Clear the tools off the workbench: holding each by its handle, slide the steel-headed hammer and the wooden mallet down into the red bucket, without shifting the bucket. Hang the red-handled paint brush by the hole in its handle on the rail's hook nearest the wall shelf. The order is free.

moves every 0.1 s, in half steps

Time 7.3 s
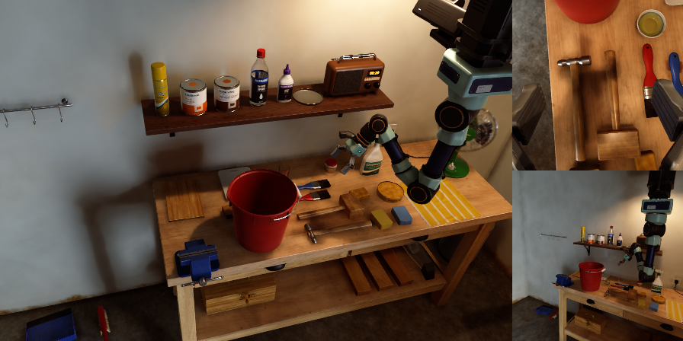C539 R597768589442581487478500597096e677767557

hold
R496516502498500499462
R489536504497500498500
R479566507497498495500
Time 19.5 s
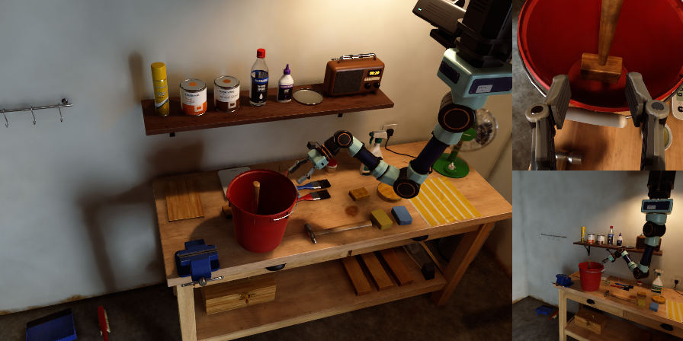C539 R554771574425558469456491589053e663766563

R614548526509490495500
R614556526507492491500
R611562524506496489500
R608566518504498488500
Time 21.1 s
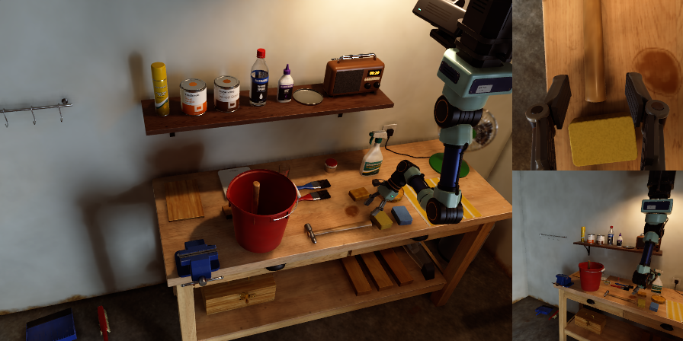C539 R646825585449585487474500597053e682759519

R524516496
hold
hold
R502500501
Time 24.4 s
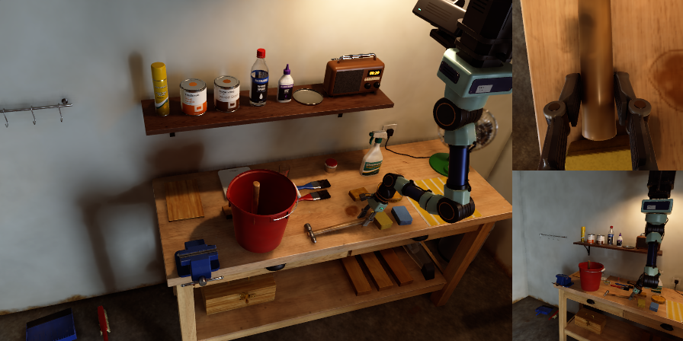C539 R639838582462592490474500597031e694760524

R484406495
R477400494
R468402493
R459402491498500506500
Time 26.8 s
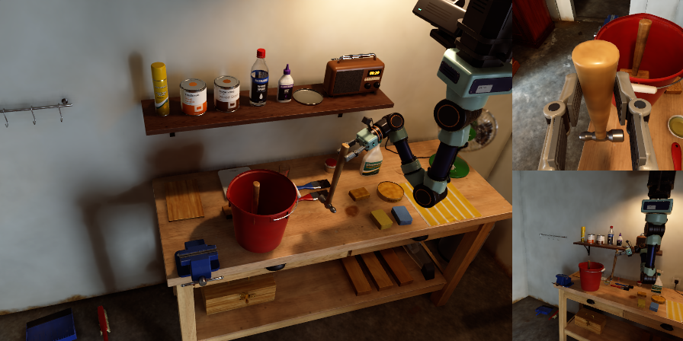C539 R597741572419536454451502587031e682767551

R485380503496454512500
R478390503497460510500
R459406504501472506500
R442430500502486501500
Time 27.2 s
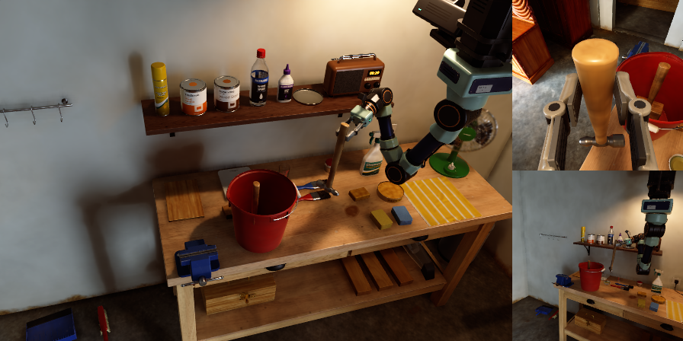C539 R591717573435531431428502569030e660762578

R420450498505500497500
R407470498508512493500
R396484497510520490500
R388494496510526487500
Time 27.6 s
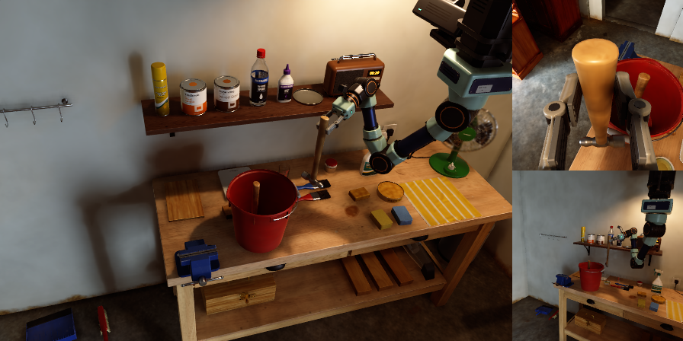C539 R571711572432541439433501575030e643754584

R388496496510528485500
R386496497510528485500
R390496498511528486500
R400498498510526487500
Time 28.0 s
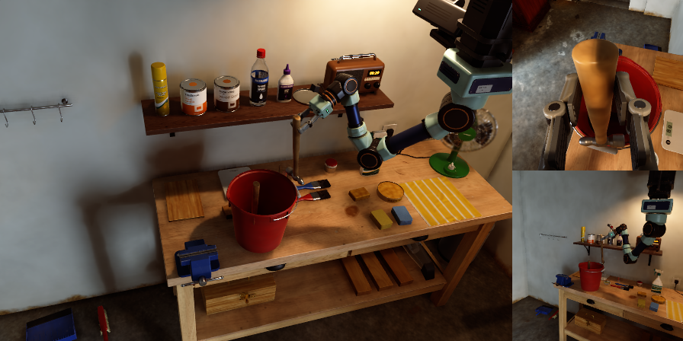C539 R547711571427553457449500586030e627746581

R426496498507520491500
R453498499504514495500
R477500500
R493500499500504497500
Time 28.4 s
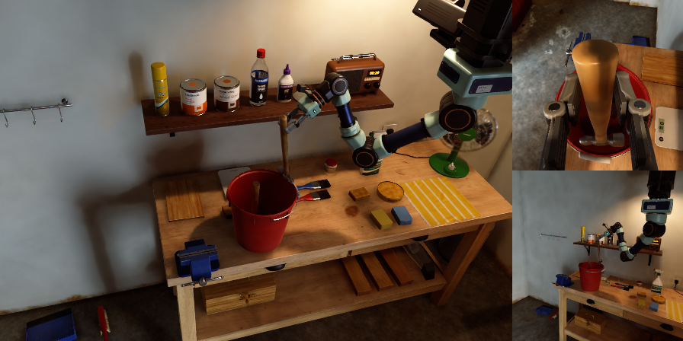C539 R538711571426556463456500590030e620742577

hold
hold
R488498496
R473500489
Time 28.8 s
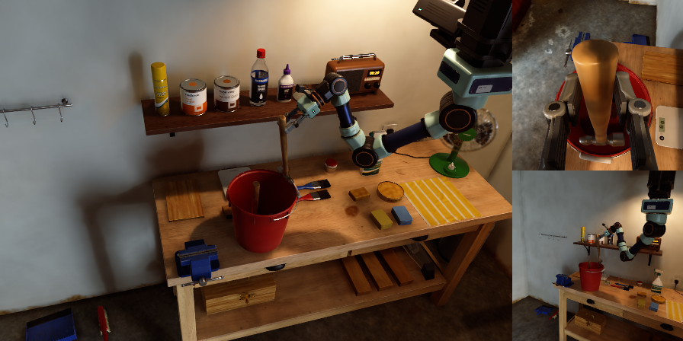C539 R537711571426557464456500590030e619741577

R454508481502500497500
R446522478502502494500
R458556482505504487500
R481594492509506479500
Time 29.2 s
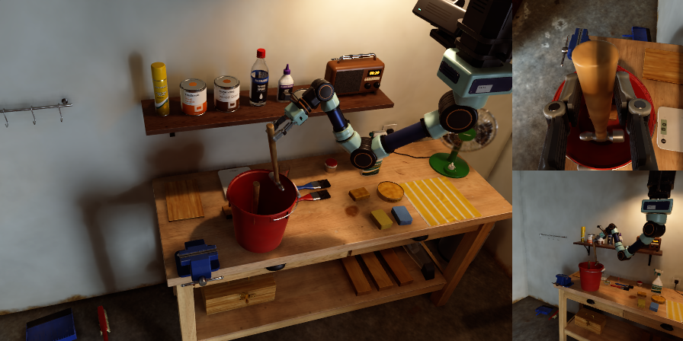C539 R527720566430563467457500590031e616739573

R496616499510508475500
R500624500511508470500
R502624501513508470500
R502624501512508471500
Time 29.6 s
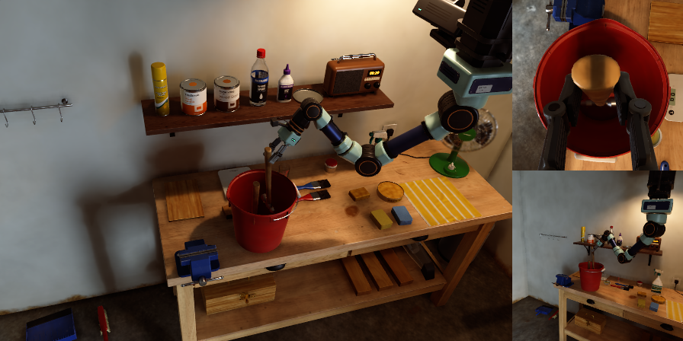C539 R526746566443579477462500593031e620744568

R502622501512508471500
R503620502511508470500
R502612501510508475500
R504600501508506481500
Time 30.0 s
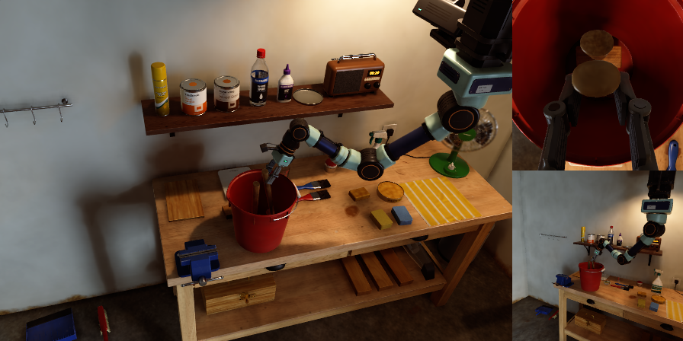C539 R526769567457589485467500594031e621746564

R503576500504504488500
R505554504502502494500
R515534507
R528520509499500502500
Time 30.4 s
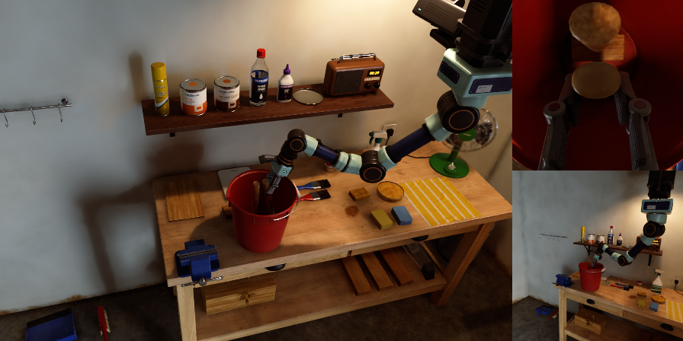C539 R528782567461591487468500595031e624748564

R540508514499500504500
R549500515499500504500
R552498518499500504500
R549500518499500504500
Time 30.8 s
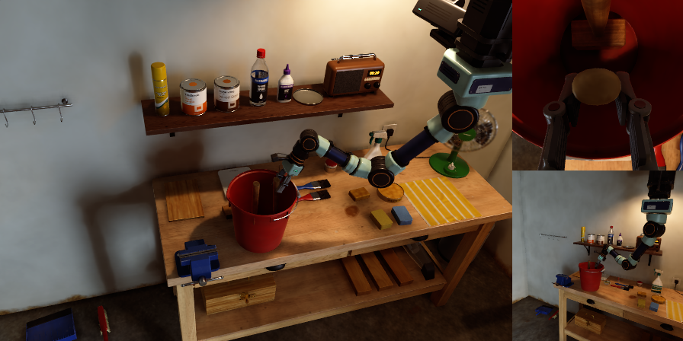C539 R539783570456588485468500595031e634755564

R548502517499500504500
R546502516500502503500
R536504513
R521504509501500498515
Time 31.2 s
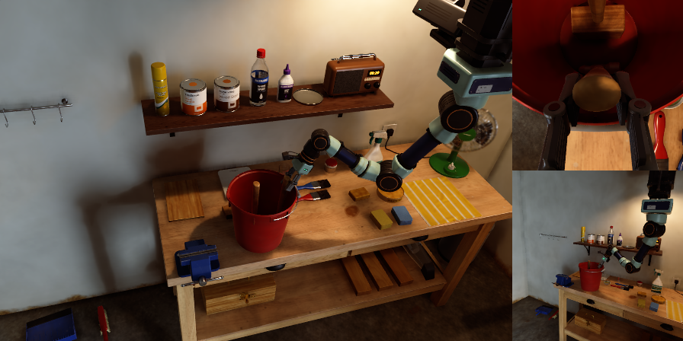C539 R547783573453587484469500595031e643760565

hold
hold
hold
hold
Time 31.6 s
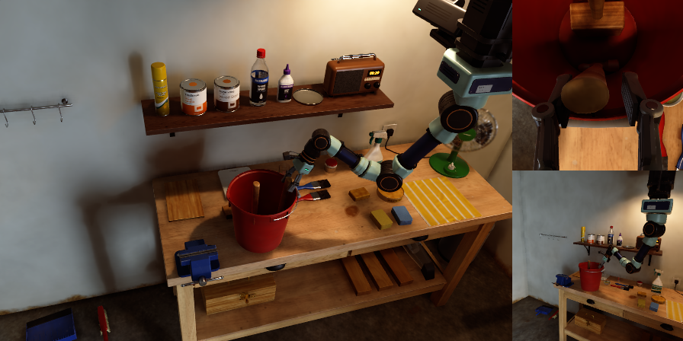C539 R548783574454587485468500595046e644760565

hold
R503486500
R506468502
R511442506499500502503
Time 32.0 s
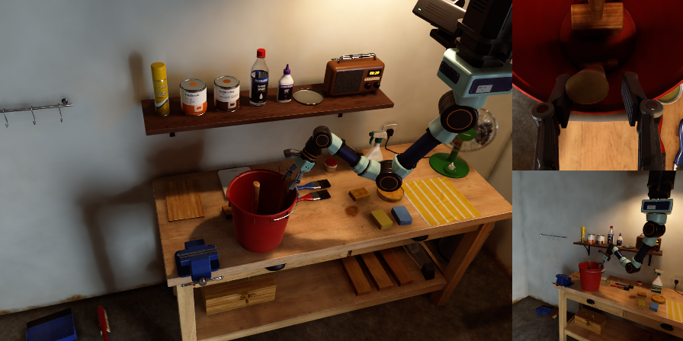C539 R549779574453587485468500595046e643760565

R513420513
R514418537498500503500
R515434565496502502500
R521476590494500501503
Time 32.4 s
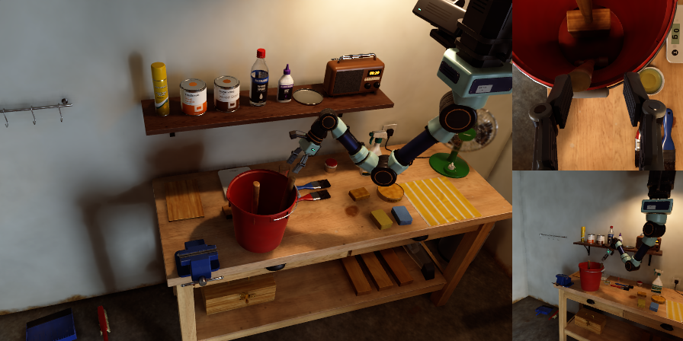C539 R552764584451586483469501595049e640757569

R523514604
R526558597498500496500
R524590577498500493500
R524608560499498492500
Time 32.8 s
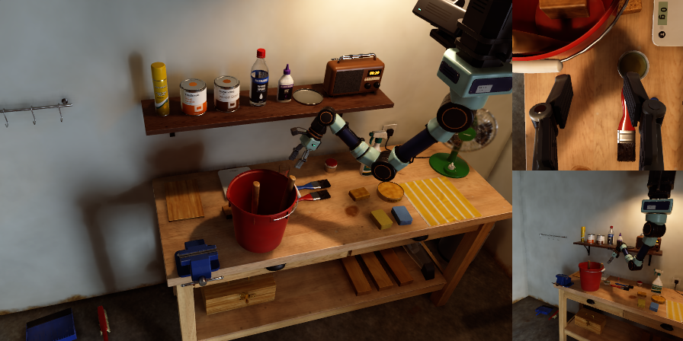C539 R557777602454587480468505595049e643757577

R525614553502500491500
R525618545502502491500
R527620544502502494500
R525616543505502497500
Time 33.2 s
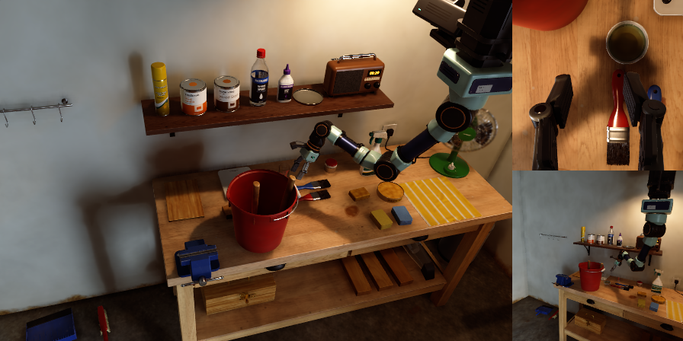C539 R562803612459589480468506595049e647758578

R525618543507504498500
R526612535510504497500
R528604532510502497500
R524580521510500497500
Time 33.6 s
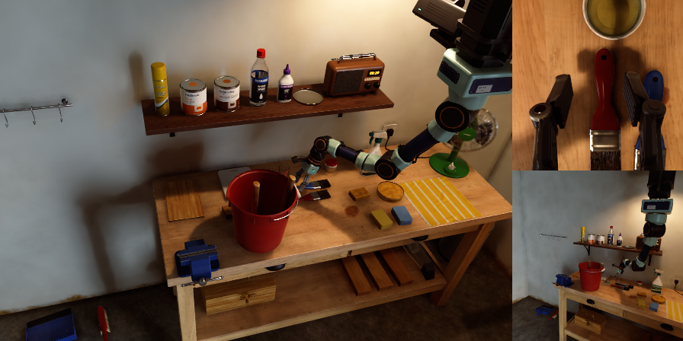C539 R567825620461591485470502595049e648758580

R516548515
R509522505
R503508502
hold
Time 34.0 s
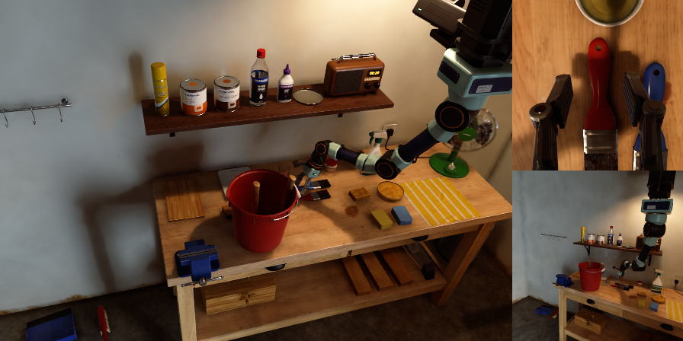C539 R569830621461591487470500595049e649758581

hold
R501500498
R504500495 B501501500
R508500493 B503503500
R512500491 B506505500
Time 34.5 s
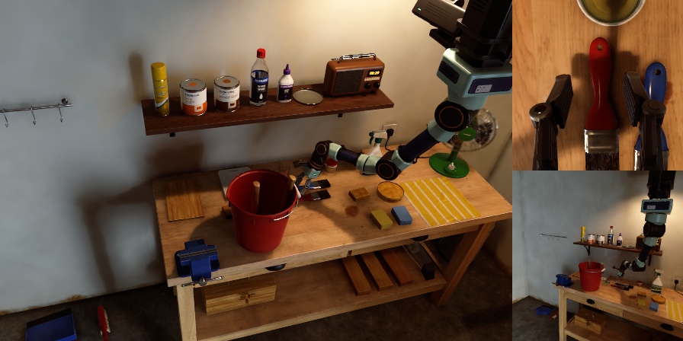C539 R569830620461591487470500595049e649759580

R517500488 B508507500
R521500486 B510509500
R522500484 B511510500
R521500486 B511509500
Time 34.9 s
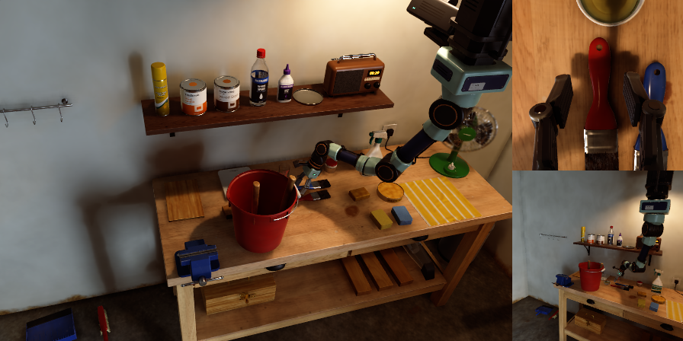C539 R569830621461591487470500595049e649761580

R521502483500500500500 B510508500
R520502485 B508507500
R514500488 B507506500
R511500493 B505505500
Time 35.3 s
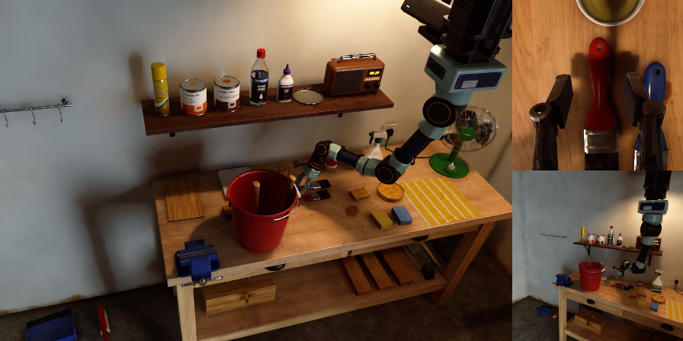C539 R569830621461591488470500595049e649763579

hold
hold
hold
R500500500
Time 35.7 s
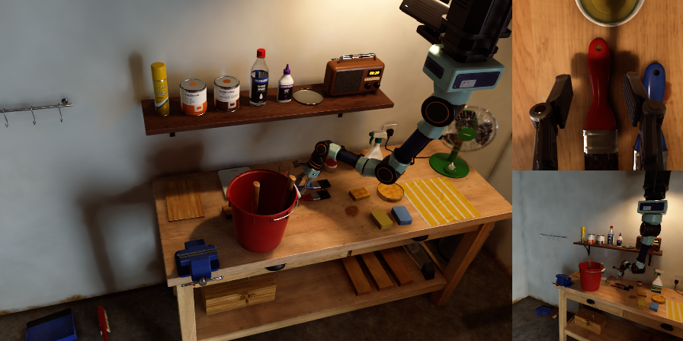C539 R569830621461591488470500595049e649763579

hold
hold
R500510500503500492500
R502522501506500482500
R502540501509502469500
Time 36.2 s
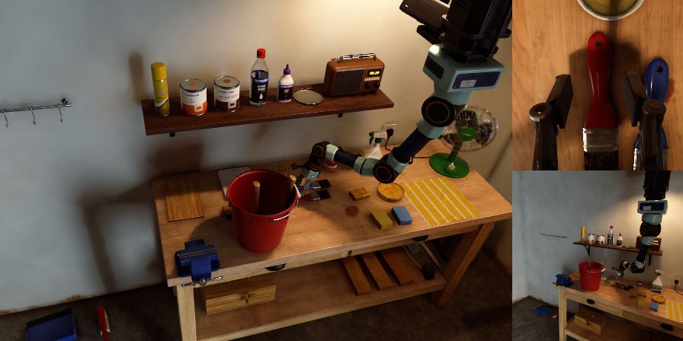C539 R569833621469595490470500595049e647763580

R500552503511502460500
R497558500510502467500
R497554500509502479500
R501542498504500488500
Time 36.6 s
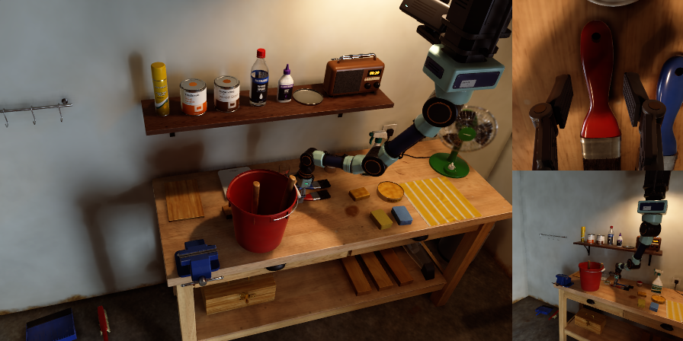C539 R569845621490599497471500596049e635758584

R497528500501500496460
R500514500500500500460
R501504498502500501460
R500500500502500501460
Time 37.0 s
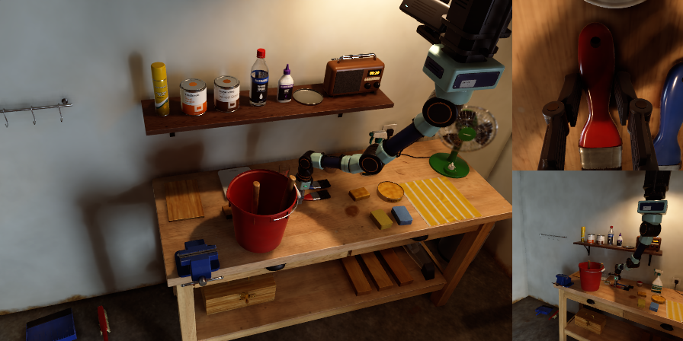C539 R569848621490599497471500596032e632756586

R500500500500500500467
hold
R500500500
hold
hold
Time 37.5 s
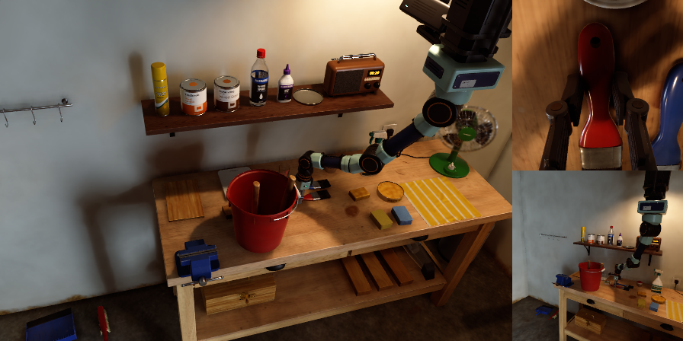C539 R569848621490599497471500596028e632756586

R500486500
R500470500
R500448500500496500500
R499430502503490500500
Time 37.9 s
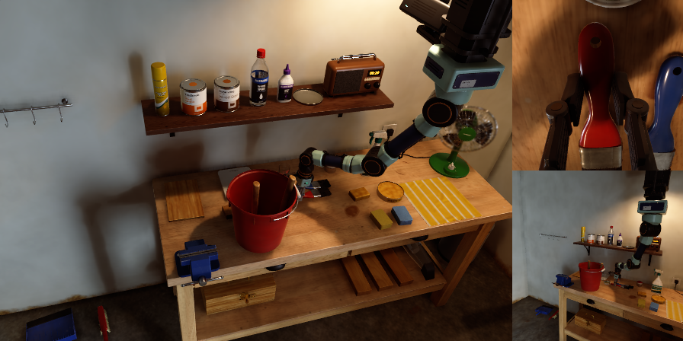C539 R569841621490599497470499595028e636758584

R498426506508470499500
R497432508515448497500
R494436511521428493500
R494442511525418491500
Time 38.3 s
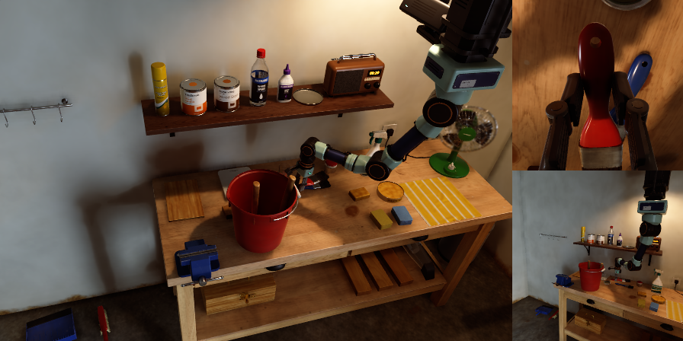C539 R568827622491599504440491579028e639760581

R493438512527410488500
R495438509530410485500
R494434508529412482500
R493436505529414479500
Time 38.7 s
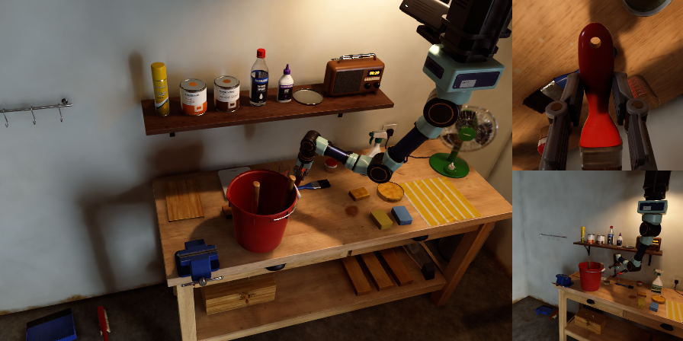C539 R567813624492598520403488523028e640761578

R490432503530414478500
R490430500531416473500
R487424497533416470500
R485424496532418469500
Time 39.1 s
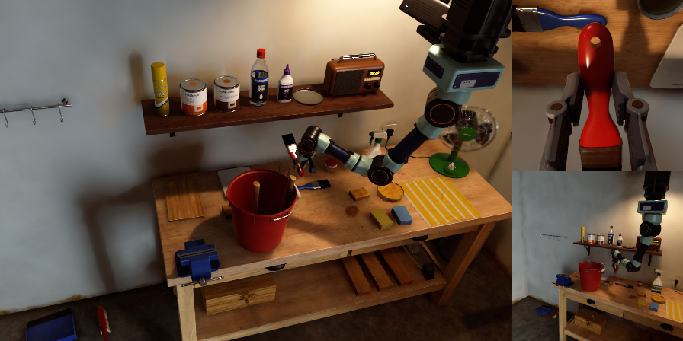C539 R565797624491593537409508460028e639761575

R488422493534418466500
R486418492537420463500
R486414489536424460500
R487412487538426458500
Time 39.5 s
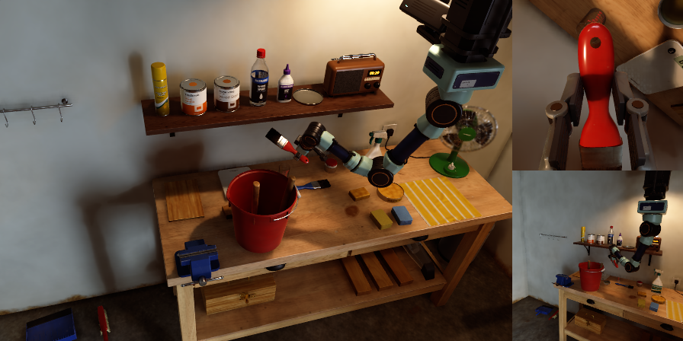C539 R562780623488584553452542423028e637761572

R490408484540428455500
R491404485543430452500
R491398485544432448500
R494396482545434446500
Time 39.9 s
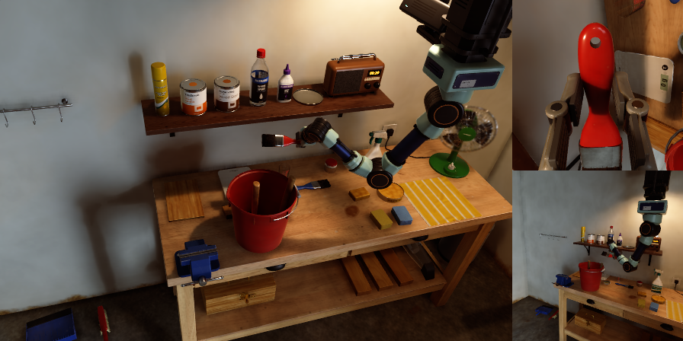C539 R561762620483572567506569427028e634760568

R495394481546438445500
R496392482547442443500
R498392483547446440500
R498388480548448439500
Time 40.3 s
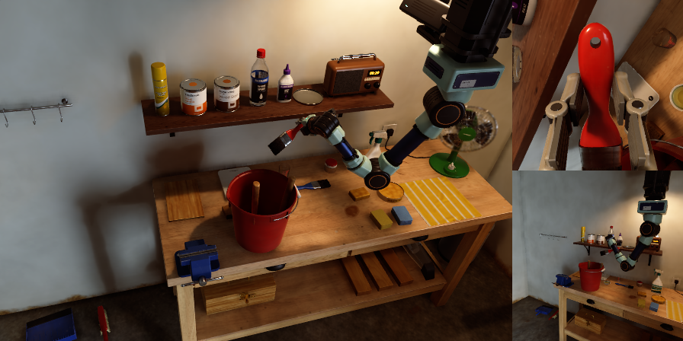C539 R560737615475554580567569474028e630758565

R497384478551452435500
R499382476552456434500
R503382474552460434500
R504392475547466440500
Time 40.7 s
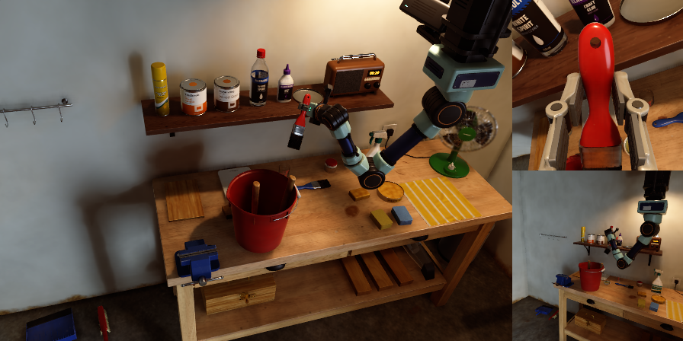C539 R561712610469537588593530520028e622754561

R503416480537476453500
R501448488525486471500
R502474494514494485500
hold
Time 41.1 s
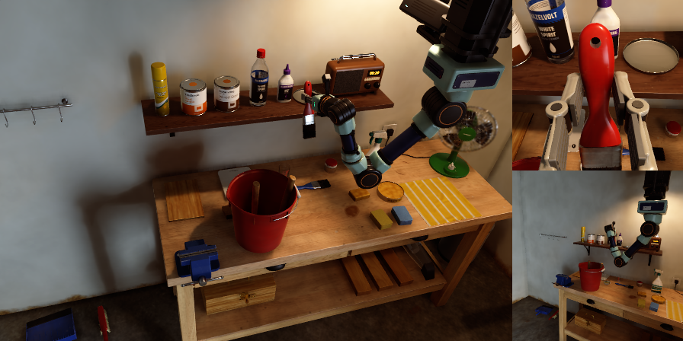C539 R561700607466528590594501535028e617751558

R498500499501500498500
R499500502
hold
hold
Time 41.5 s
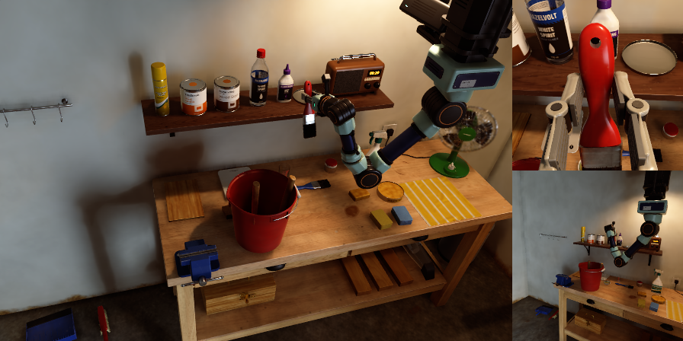C539 R561699607466528590594500535028e617751558

B499502500
B498507499
R498500499 B496512498
B495517496
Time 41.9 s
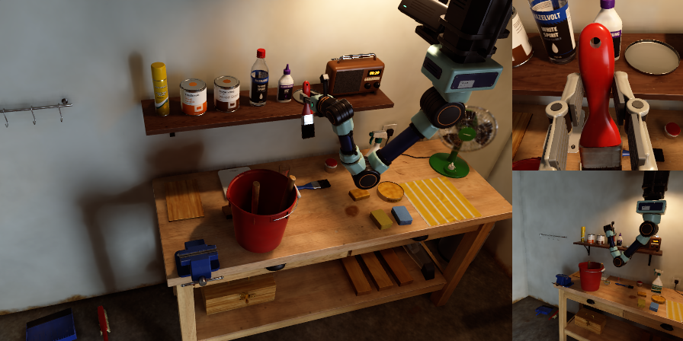C539 R559700606467528590594500535028e615751557

B493521495
B492526495
B491530495
B490535494
